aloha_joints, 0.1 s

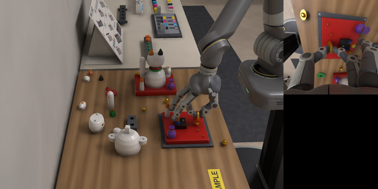R joints -20 7 19 130 -23 47 32, 392 232 81, 11 -1 -99, 99 4 11, 1, tips 0 -13 175, 30 95 177, 0 11 178, -30 95 176. Torso joints 644. Base. Camera 647 1365 904, -3 -84 -54, -100 4 0
[-0.343, 0.114, 0.334, 2.260, -0.393, 0.823, 0.555, 0.00, 0.000, -0.013, 0.175, 0.030, 0.095, 0.177, 0.000, 0.011, 0.178, -0.030, 0.095, 0.176, 0.644, 0.000, 0.000, 0.000]

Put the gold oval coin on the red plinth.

[-0.346, 0.126, 0.333, 2.263, -0.397, 0.807, 0.568, 0.00, 0.000, 0.016, 0.158, 0.030, 0.095, 0.177, 0.000, -0.034, 0.147, -0.030, 0.094, 0.176, 0.644, 0.000, 0.000, 0.000]
